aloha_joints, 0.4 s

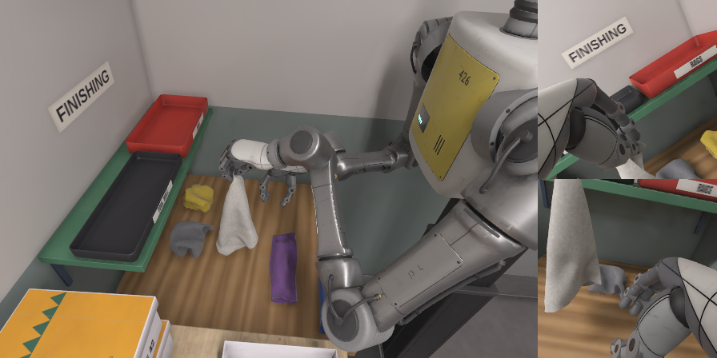R joints -13 13 -37 125 -16 -62 60, 445 -104 197, 18 39 -90, 96 -25 8, 39, tips 14 23 134, 25 79 135, 6 78 135, -11 79 131. L joints 27 17 -56 124 -16 -84 61, 552 -22 372, 37 -19 -91, -91 13 -40, 0, tips 18 -46 133, 25 -60 135, 7 -58 135, -11 -54 131. Torso joints 938. Base. Camera 437 574 885, 3 -75 -66, -100 -8 4
[0.473, 0.292, -0.976, 2.162, -0.281, -1.472, 1.064, 0.00, 0.018, -0.046, 0.133, 0.025, -0.060, 0.135, 0.007, -0.058, 0.135, -0.011, -0.054, 0.131, -0.235, 0.228, -0.642, 2.174, -0.285, -1.080, 1.044, 0.38, 0.014, 0.023, 0.134, 0.025, 0.079, 0.135, 0.006, 0.078, 0.135, -0.011, 0.079, 0.131, 0.938, 0.000, 0.000, 0.000]

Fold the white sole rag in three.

[0.470, 0.299, -0.971, 2.169, -0.276, -1.470, 1.061, 0.00, 0.019, -0.059, 0.128, 0.023, -0.051, 0.131, 0.006, -0.053, 0.133, -0.011, -0.054, 0.131, -0.225, 0.226, -0.583, 2.162, -0.198, -0.973, 1.154, 0.38, 0.014, 0.023, 0.134, 0.025, 0.079, 0.135, 0.006, 0.078, 0.135, -0.011, 0.079, 0.131, 0.938, 0.000, 0.000, 0.000]
